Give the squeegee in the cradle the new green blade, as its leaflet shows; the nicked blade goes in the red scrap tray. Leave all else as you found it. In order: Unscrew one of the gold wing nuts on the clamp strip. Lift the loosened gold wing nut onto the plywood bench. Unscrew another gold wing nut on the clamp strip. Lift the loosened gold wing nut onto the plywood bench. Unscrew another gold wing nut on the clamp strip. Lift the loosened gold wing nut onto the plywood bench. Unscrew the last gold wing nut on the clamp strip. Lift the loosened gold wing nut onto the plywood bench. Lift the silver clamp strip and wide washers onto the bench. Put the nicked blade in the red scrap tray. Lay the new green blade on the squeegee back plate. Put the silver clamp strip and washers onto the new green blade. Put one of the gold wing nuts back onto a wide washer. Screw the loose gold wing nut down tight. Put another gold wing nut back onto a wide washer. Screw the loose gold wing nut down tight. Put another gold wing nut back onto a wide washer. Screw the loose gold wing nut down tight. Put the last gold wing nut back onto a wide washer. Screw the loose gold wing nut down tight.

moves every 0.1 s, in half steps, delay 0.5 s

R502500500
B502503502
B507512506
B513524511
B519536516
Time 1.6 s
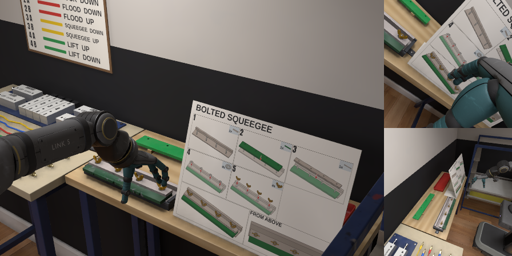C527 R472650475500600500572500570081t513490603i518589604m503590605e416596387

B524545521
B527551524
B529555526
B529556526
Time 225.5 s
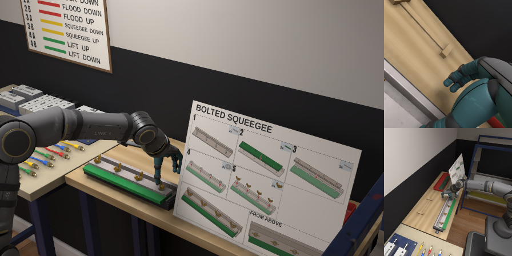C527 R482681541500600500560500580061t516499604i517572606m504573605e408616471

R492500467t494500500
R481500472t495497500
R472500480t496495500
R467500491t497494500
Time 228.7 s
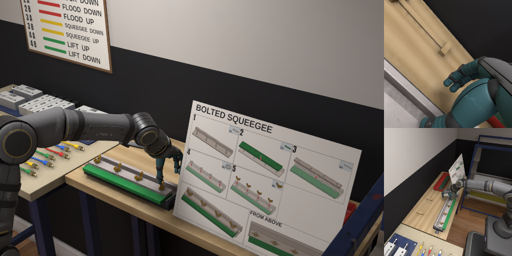C527 R482682540500600500560500580053t517507604i517572606m504573605e409616471

R500500503500500500500t490503500
Rt488502500
Rt488501499
Rt491501499
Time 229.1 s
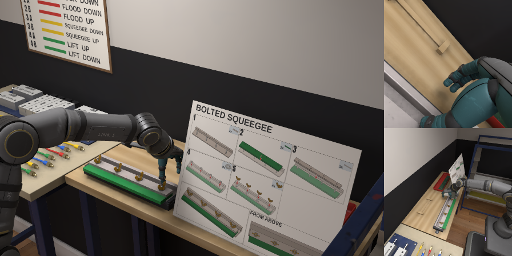C527 R484682539500600500560500580052t518508605i517572606m504573605e409617471

Rt491500499
hold
R504498498t492500499
R498498499500498500500t492500499
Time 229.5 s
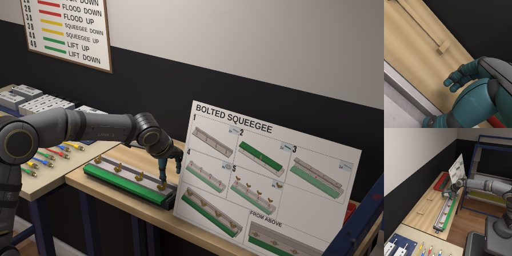C527 R483682539500600500560500580051t514509605i517572606m504573605e409617471

R494498498t492499499
R490496497
R491484496501498498500t495497499
R495464497t497496499
R487444488t499490499i500505500m500505500
R465432470t502486500i500510500m500510501
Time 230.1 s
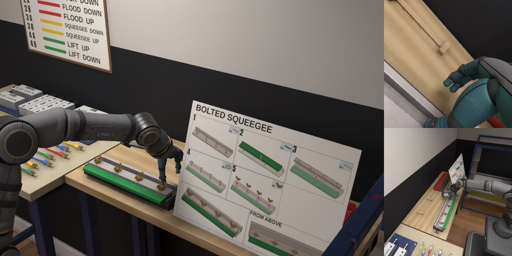C527 R483682540500600500560500580051t511509605i517572606m504573605e409616471

R439432451t505484499i500514499m500515500
R422436437t506489500i500512499m500512500
R414444431499500502500
R414450431m500503500
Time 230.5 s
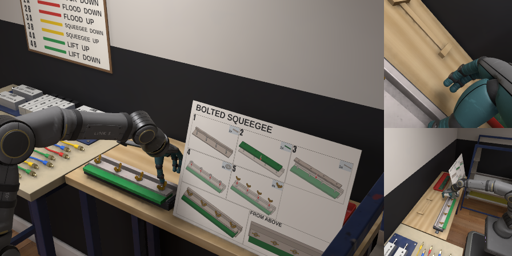C527 R481679539500600500559499580052t507508604i517572606m504573605e408615469

R426458442
R444468455
R465480473
R483490486
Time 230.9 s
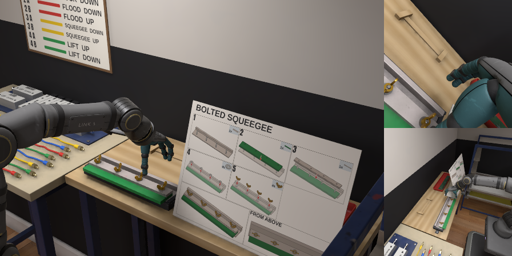C527 R472667532501600501559499581081t510492603i517587605m504587606e402611455

hold
hold
hold
hold
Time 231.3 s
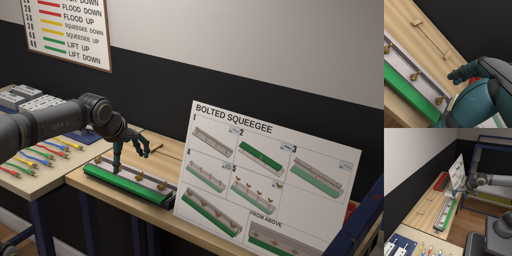C527 R457659520501600501559499580081t513490603i517587605m504589606e398611432

hold
R502500501
hold
hold
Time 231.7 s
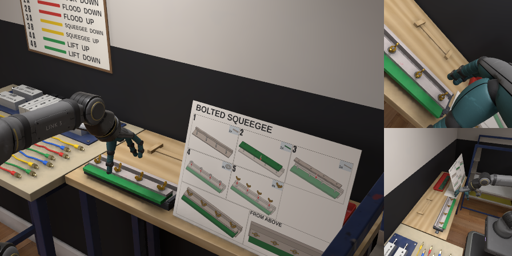C527 R455658519500600500559500580081t513490603i517587605m504589606e398611431

hold
hold
hold
hold
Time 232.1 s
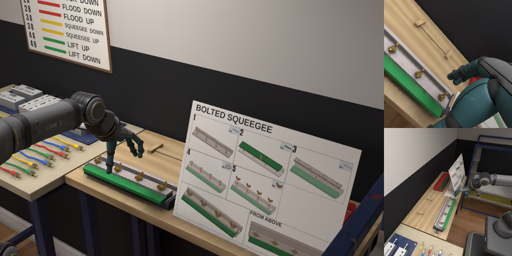C527 R455658519500600500559500580081t513490603i517587605m504589606e398611432

hold
